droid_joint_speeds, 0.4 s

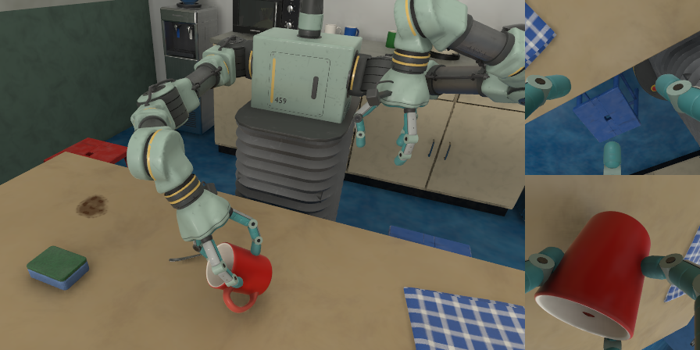R joints 82 6 -69 47 -110 97 108, 623 58 840, -8 56 -83, 18 82 54, 73, tips 0 -54 146, 32 17 145, -38 22 146. L joints 113 55 -79 121 -115 137 -71, 367 262 1002, 0 0 -100, 0 -100 0, 82, tips 0 50 147, 42 -24 147, -42 -24 146. Torso joints 224. Camera 1044 238 1301, -81 -28 -52, -35 93 5

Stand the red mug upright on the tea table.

[0.14, -0.02, -0.30, 0.41, -0.36, -0.06, 0.26, 0.59, 0.000, 0.000, 0.000, 0.003, 0.002, 0.000, -0.001, -0.003, -0.002, 0.00, 0.00, 0.00, 0.00, 0.00, 0.00, 0.00, 0.55, 0.000, -0.009, 0.000, -0.003, 0.002, -0.005, 0.003, 0.002, -0.006, 0.000]
